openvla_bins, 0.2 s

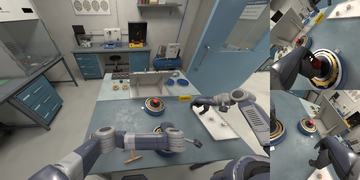R 420 137 618, 0 76 65, -64 -50 58, 28, tips 15 17 124, 15 76 126, 6 43 74, -10 40 66, -21 39 59. L 205 284 570, 0 75 66, -27 63 -73, 23, tips 15 -20 124, 15 -71 125, 6 -44 74, -10 -40 66, -22 -39 60. Base. Camera 682, 0 -76 -66

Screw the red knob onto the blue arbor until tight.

128 128 128 128 128 128 73 128 128 128 128 128 128 128 128 128 128 128 128 128 128 128 128 128 128 128 128 128 15 133 100 109 134 153 107 128 128 127 128 128 126 129 128 126 128 128 128
